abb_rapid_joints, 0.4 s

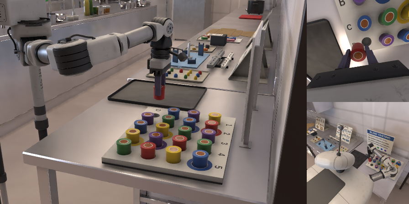R joints 42 96 -80 112 -81 97 -109, 674 117 106, 0 0 -100, 2 -100 0, 42. Torso joints 639. Base. Camera 1018 -999 487, -29 89 -34, 95 32 2
MoveAbsJ [41.7,95.6,-80.2,112.4,-80.7,96.6,-109.4], vmax, fine, tool0;
g_MoveTo 41.5;
Set_torso [639.5];
Set_base [0.0,0.0,0.0];

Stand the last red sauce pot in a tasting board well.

MoveAbsJ [47.6,93.5,-82.2,116.2,-83.0,95.3,-112.0], vmax, fine, tool0;
g_MoveTo 32.1;
Set_base [-0.2,0.1,0.0];
